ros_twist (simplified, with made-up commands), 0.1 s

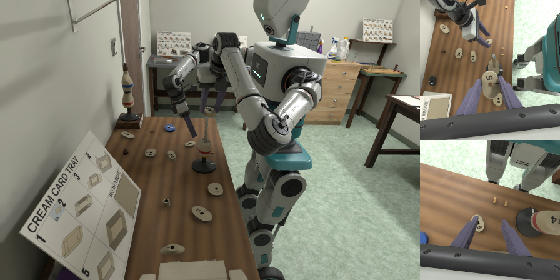R 394 -86 103, -39 -5 -92, -12 99 0, 60. L 352 148 315, 8 -38 -92, -98 -20 -1, 44. Base. Camera 472 1015 667, -13 -87 -48, -99 11 7

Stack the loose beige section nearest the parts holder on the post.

right_twist: {linear: {x: 0.008, y: -0.090, z: -0.083}, angular: {x: -0.01, y: 0.06, z: 1.03}}
right_gripper: {position: 0.060}
left_twist: {linear: {x: -0.014, y: -0.044, z: 0.012}, angular: {x: -0.02, y: -0.03, z: -0.43}}
left_gripper: {position: 0.035}
cmd_vel: {linear: {x: 0.000, y: 0.000}, angular: {z: 0.00}}
